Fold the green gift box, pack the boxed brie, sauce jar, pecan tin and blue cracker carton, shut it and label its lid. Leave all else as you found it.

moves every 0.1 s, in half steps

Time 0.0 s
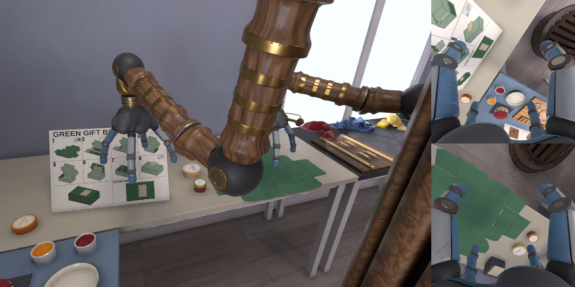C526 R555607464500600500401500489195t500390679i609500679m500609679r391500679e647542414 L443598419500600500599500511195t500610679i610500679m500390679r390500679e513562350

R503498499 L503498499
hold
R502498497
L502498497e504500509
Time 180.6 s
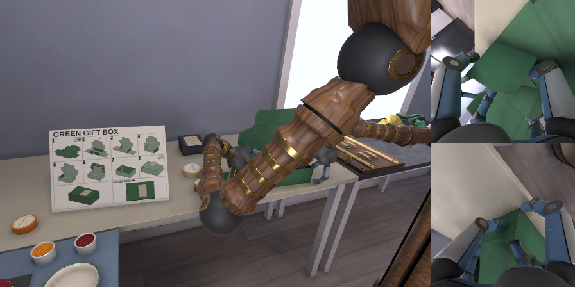C526 R614645491485592537407499464003t500495676i564500679m494517677r400503675e728589471 L557646484578558523445582484053t500543677i581500683m500470679r398499681e508602365

R499538499477500489500
R499536499482500490500
R499530499486500491500
R499524499490500496500e492508494
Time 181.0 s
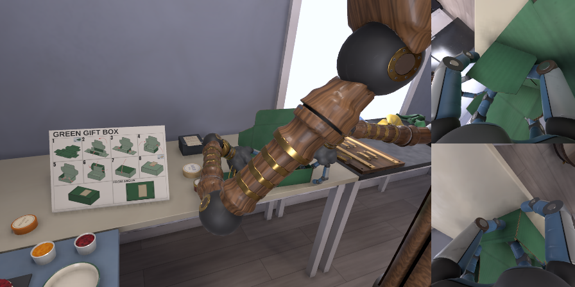C526 R614645491485591539407500464002t500495675i564500679m494517677r400503676e728589471 L557646484579558523445582484053t500543677i581500683m500470679r398499681e508602364

R499520499496498499500t500507495r520499504e497508492
R499514499501498499500t500511492r517499503e499504496
R499510499503500500500t500513491r515499503e499500499
R499506499506500503500t500516489r511499502
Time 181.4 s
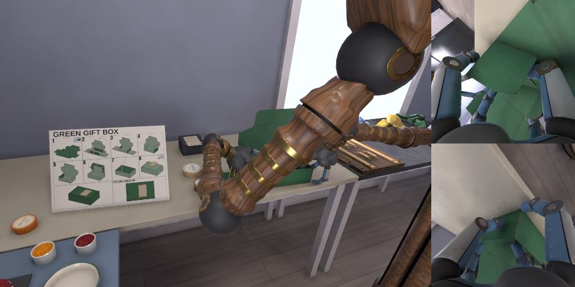C526 R614645491482588543407500463003t500494675i564500679m495517677r407502678e730589470 L557646484579557523445582484053t500543677i581500683m500470679r398499681e508602364

R499502499507500501500t500518487r508498502
R499500499507500501500t500521485r505498501
R497498500
Rt500504498
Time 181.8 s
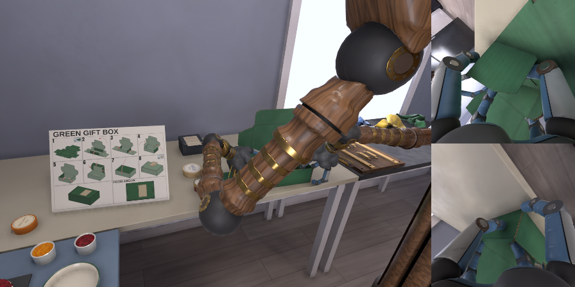C526 R614645491481586548407500462003t500496675i564500679m495518678r413501679e731588469 L557646484578558523445582483053t500543677i581500683m500470679r398499681e508602364

Rt500508494r504499501
Rt500509493r506499501
Rt500511492r507500501
Rt500514490r508500501
Rt500512491m500508500r509499501
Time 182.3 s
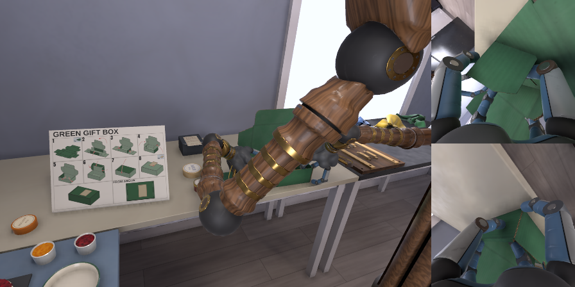C526 R614645491481586548407500463003t500494676i564500679m496517677r414500680e731589469 L557646484578557523445582483053t500543677i581500683m500470679r398499681e508602364

Rt500513491r510498501
Rt500513490m500508500
Rm500508499r510497501
Rm500507499r510498501
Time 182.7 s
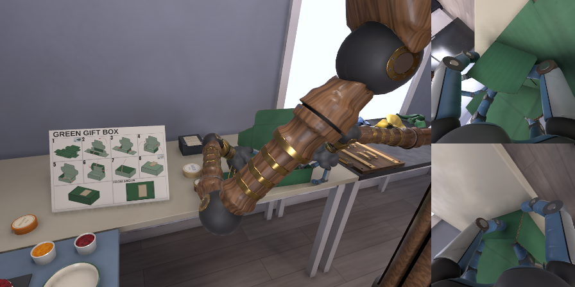C526 R614645492481585549407500462011t500497674i564500679m495528677r416500680e731588470 L556646484578558523445582484053t500543677i581500683m500470679r398499681e508602364

Rm500504500r511498501
hold
hold
hold
hold
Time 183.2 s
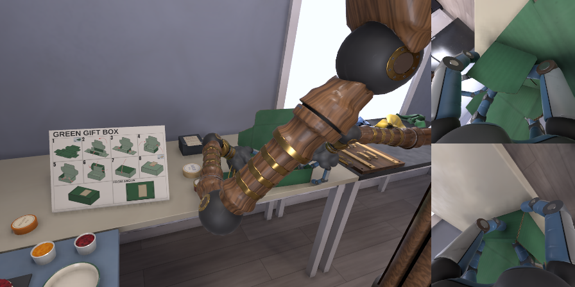C526 R614645492480585549407500462014t500497673i564500679m495531677r417501680e731588470 L556646484578558523445582484053t500543677i581500683m500470679r398499681e508602364

R499500496501500501500
R500498497507500504500
hold
Rt500500498m500492500r508499500
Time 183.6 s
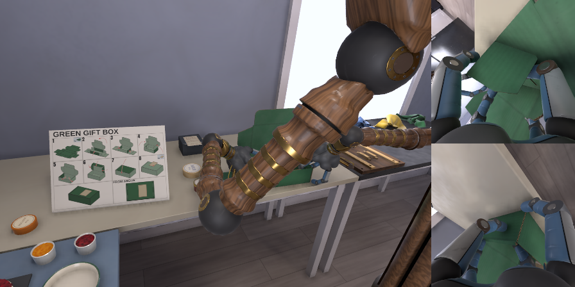C526 R614644492479583552407500462013t500499672i564500679m495531678r420499681e732588469 L556646484579558523445582484053t500543677i581500683m500470679r398499681e508602364

Rt500496500r509499501
Rt500494501m500492501r509499501
Rt500497499m500491499
Rt500501497m499489497
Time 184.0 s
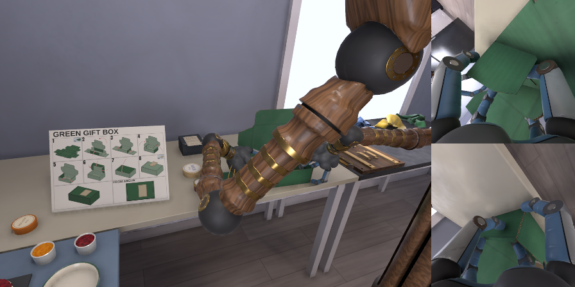C526 R614644491479583552407500462012t500493672i564500679m496525680r424496681e732588469 L556646484579558523445582484053t500543677i581500683m500470679r398499681e508602364

Rt500504499m499488495r506501500
Rt500504501m498491494
Rt500507500m497497496
Rt500508499m497503498
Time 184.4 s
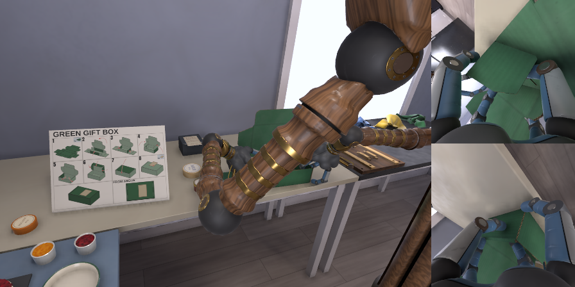C526 R614644492479583552407500462005t500497673i564500679m495522677r424498681e732588469 L556646484578558523445582484053t500543677i581500683m500470679r398499681e508602364

Rt500508498m498506499
hold
R497502497
hold
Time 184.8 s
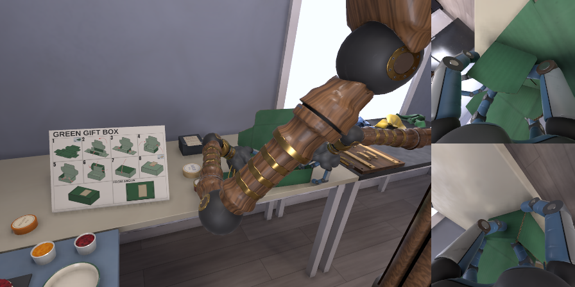C526 R615644492479583552407500462010t500499674i564500679m493529677r425498681e732588469 L556646484578558523445582484053t500543677i581500683m500470679r398499681e508602364

Rt500494502m503494501
Rt500488503m506492500
Rt500486504m507492500
Rt500492501m507491499
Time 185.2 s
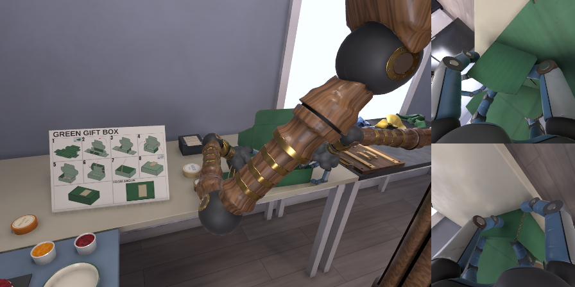C526 R614644491479583552407500462017t500487677i564500679m497524678r426496681e732588469 L556646484579558523445582484053t500543677i581500683m500470679r398499681e508602364

Rt500503499m505492498
Rt500508498m502493497
Lt500502503i504500500r496502497
Lt500503504i507500500r493503496
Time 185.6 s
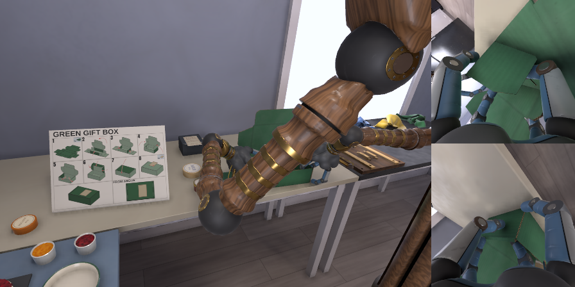C526 R614644491479583552407500463008t500493676i564500679m499520678r426496681e732588469 L556646484578558523445582484052t500542678i583500683m500470679r397500680e508602364

Lt500504504i508500499r493504495
R501502499499500499500 Lt500509504i505501499
Lt500513503i499501500r500500499
Lt500517502i496500501r505497503
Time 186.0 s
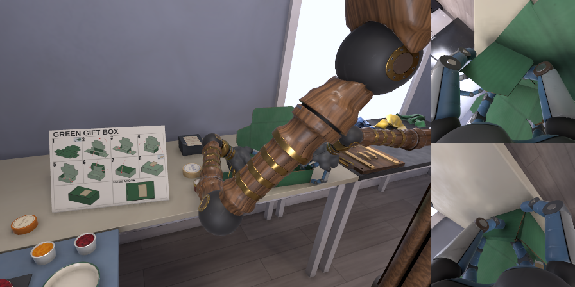C526 R614644491479582553407500463008t500493676i564500679m499520678r426496681e732588469 L556646484578558523445582484051t500541679i589501683m500470679r391503676e508602364

Lt500520501i495500501r508494505
Lt500521501r507492505
Lt500523501i493499500r507491504
Lt500522503i490498500r510493504
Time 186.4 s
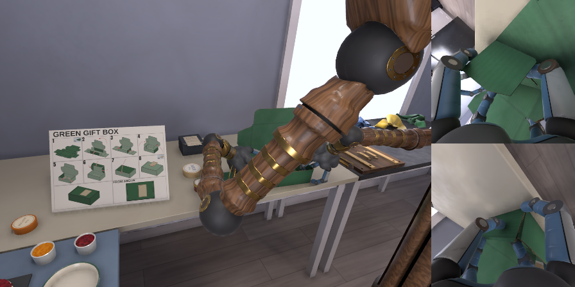C526 R614644491479582553407500463007t500494676i564500679m499520678r426496681e732588469 L557645484579557523445582483055t500545676i587502683m500470679r393498679e508602364

Lt500521505i489497500r512495504
Lt500519506i487495500r513498503
hold
hold
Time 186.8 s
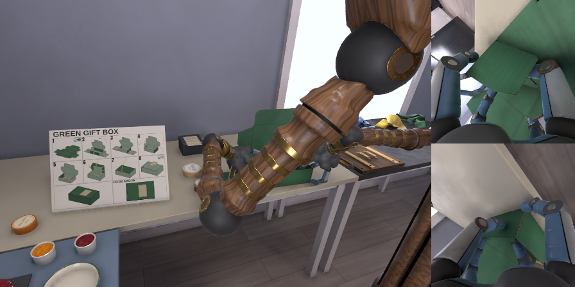C526 R614644491479582553407500463007t500494676i564500679m499520678r426496681e732588469 L557645484578557524445582483054t500544677i582499683m500470679r399497681e508602364

hold
Rt500502499m498502500
Rt500512491m501486493
Rt500515489
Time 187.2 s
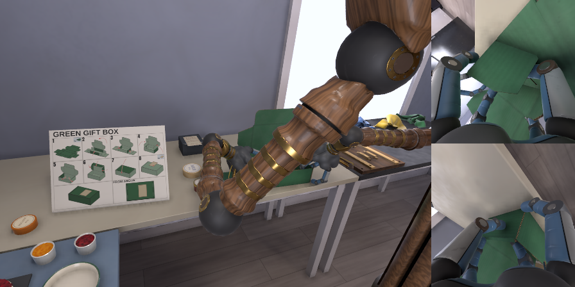C526 R614644492479582553407500463004t500496674i564500679m498520677r425497681e732588469 L557646484578557523445582483054t500544678i581499683m500470679r400497681e508602364

Rt500517488
Rt500518486m502487494
Rt500519486
Rt500515489r504499500
Rt500513491
hold
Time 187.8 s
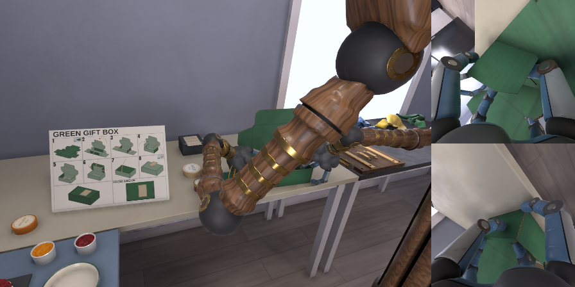C526 R614644492479582553407500463003t500497674i564500679m499520678r425497681e732588469 L557645484578557523445582483054t500544678i581499683m500470679r400497681e508602364

hold
R500502497500498500500
R500502497503496500500
R500502497504494501500t500501498
R500502497504492501500t500498499r502500500
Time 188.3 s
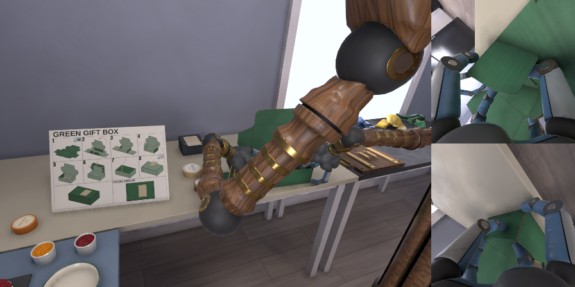C526 R614644492477581554408500460004t500497674i564500679m498520678r428496681e733587469 L557646484578557523445582483054t500544678i581499683m500470679r400497681e508602364

R501502499500490500500t500496500r502500500
R501502501496490499500t500499498
R504504501493494496500t500505496r502503500
R503508500489498494500t500511492m503489495
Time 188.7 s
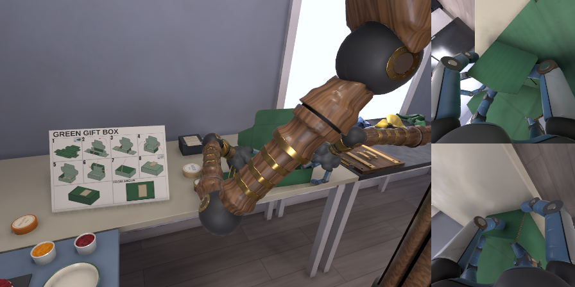C526 R614644491474582552411500455005t500494674i564500679m498518677r427493681e735584471 L557646484579557523445582483054t500544678i581499683m500470679r400497681e508602364

R503512500487498493500
R503516500486498491500t500510495
R501518501484498493500t500517489r507502501
R500520500484498493500t500520486r507503501
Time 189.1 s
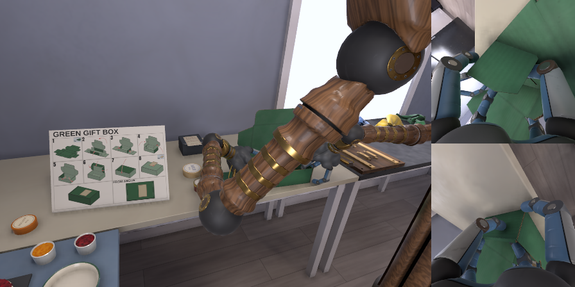C526 R614644491476585547411500455003t500497673i564500679m497519678r422495680e734584472 L557645484579557523445582484054t500544678i581499683m500470679r400497681e508602364

R500520500t500518488
Rt500516489
Rt500513491
hold
hold
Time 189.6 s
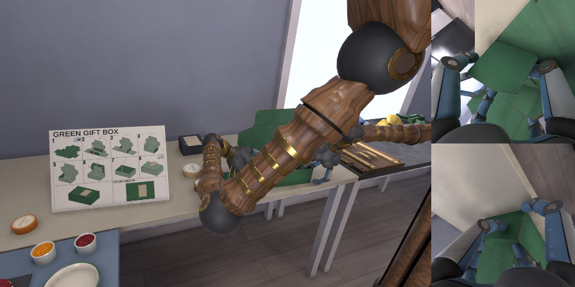C526 R614644491476585547411500454003t500498673i564500679m497521679r421497679e734584472 L557645484578558523445582483054t500544678i581499683m500470679r400497681e508602364

R499522499486500491500
R497524497483500491500
R497526497482500490500
R497528497479500487500t500503496
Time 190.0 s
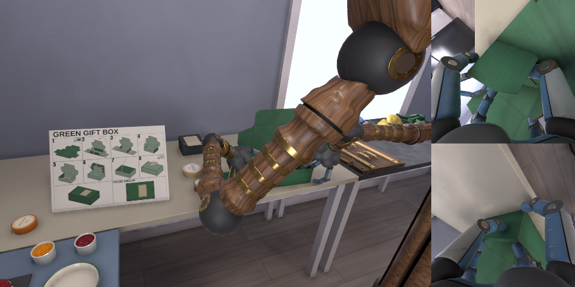C526 R614644491477586545411499455003t500498674i564500679m496521679r420497679e734584473 L557645484578558523445582483054t500544678i581499683m500470679r400497681e508602364

R497532497476500487500t500500498
R499534499473500487500t500500498
R500536500472500486500t500505495
R501538501470500484500t500510492
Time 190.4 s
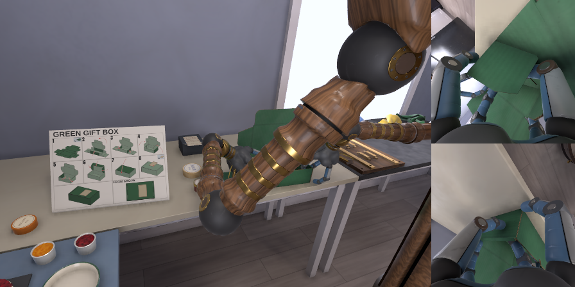C526 R614644490479589541410499456004t500494674i564500679m496517678r414494677e732584473 L557645484579557523445582484054t500544678i581499683m500470679r399497681e508602365

R503540503470500484500t500515489
R503542503470500484500t500519487
hold
Rt500510493
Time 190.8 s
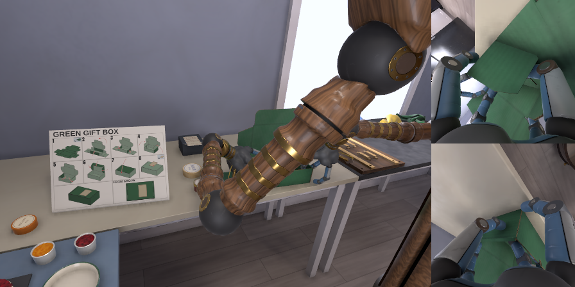C526 R614645490480590539410500456003t500496673i564500679m496518678r409496676e731584474 L557645484578557523445582484054t500544678i581499683m500470679r399498681e508602365

Rt500510493
Rt500511492
Rt500513491
R501536501479500487500t500514490
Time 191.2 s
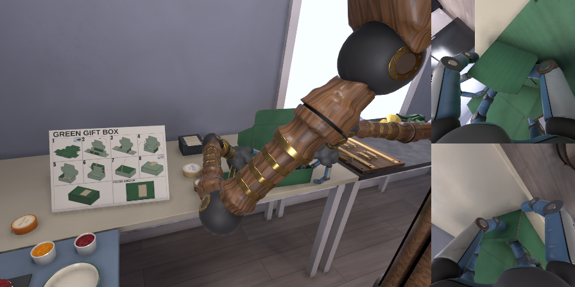C526 R614645490480590539410499456003t500495674i564500679m496518678r407496677e731584474 L557645484578557523445582484054t500544678i581499683m500470679r399498681e508602365

R501534501483500491500t500516489
R501528501489500494500
R501522501494500497500
R500518500500500500500t500505496
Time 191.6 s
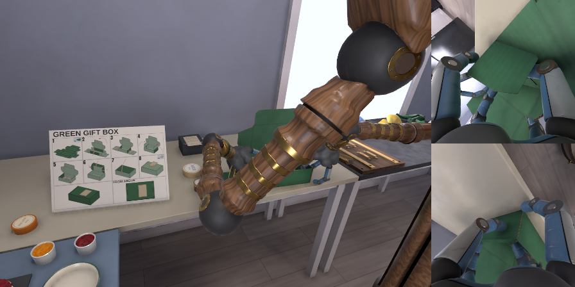C526 R614645491479588542410500456002t500498672i564500679m496520678r409498679e732584473 L557646484578558523445582483054t500544678i581499683m500470679r400497681e508602364

R500512500504500501500t500508493r518499502
R499506501508500503500t500509493r515498502
R499502501510500504500t500513490r511498501
R499500501510500504500t500517487r506498501
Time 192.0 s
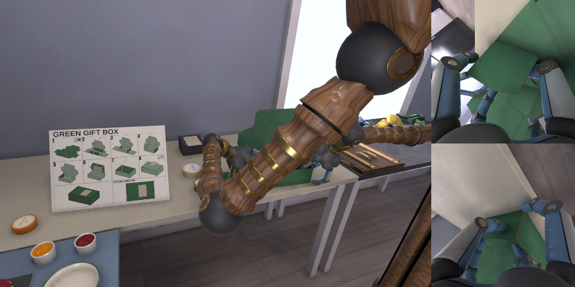C526 R614645491475583549410500455003t500497672i564500679m497520678r419498681e734584472 L556645484578557523445582483054t500544678i582499683m500470679r400497681e508602364

R499498501510500504500t500519485m504487494r503499500
R500496500t500519486m505487494
R500498500503500500500t500506495
Rt500504496
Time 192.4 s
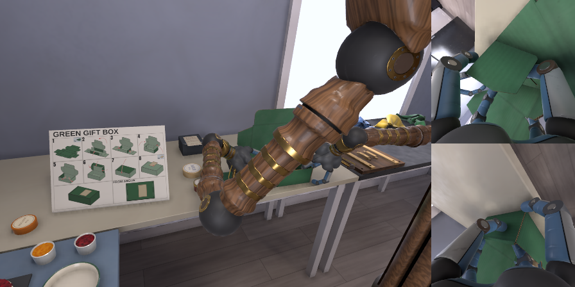C526 R614644491473581552410499456003t500498672i564500679m498521679r422497681e735584471 L556645484579557524445582483054t500544678i582499683m500470679r399498681e508602364

Rt500502497
Rt500504496
Rt500507495
R501500501t500510493
R503500503
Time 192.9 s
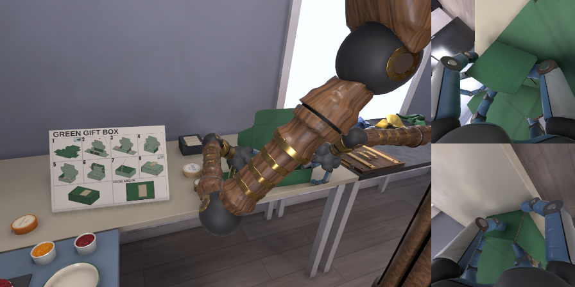C526 R614644491473581553410499456003t500496672i564500679m499519679r422497681e735584471 L556645484578557523445582483054t500544678i582499683m500470679r399498681e508602364

hold
hold
hold
Rt500492504m501508500
Rt500489504
